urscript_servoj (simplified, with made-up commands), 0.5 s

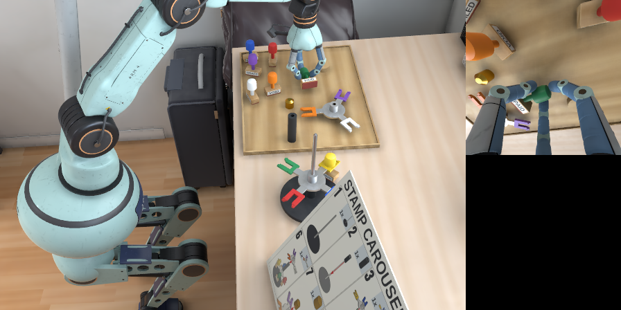R joints -19 27 70 -10 72 -11, 567 155 781, -1 -9 -100, 84 53 -5, 25, tips 0 -21 146, 16 9 146, -19 11 146. Torso joints 10. Base. Camera 252 -887 1644, 6 67 -74, 98 -17 -7
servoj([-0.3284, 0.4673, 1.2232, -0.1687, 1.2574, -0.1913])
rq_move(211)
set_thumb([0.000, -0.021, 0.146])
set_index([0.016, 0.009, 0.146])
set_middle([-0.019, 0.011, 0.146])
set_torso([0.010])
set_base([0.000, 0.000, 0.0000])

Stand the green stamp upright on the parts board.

servoj([-0.3700, 0.4782, 1.1011, -0.3005, 1.4774, -0.4206])
rq_move(238)
set_thumb([0.000, -0.015, 0.144])
set_index([0.012, 0.008, 0.145])
set_middle([-0.013, 0.004, 0.143])
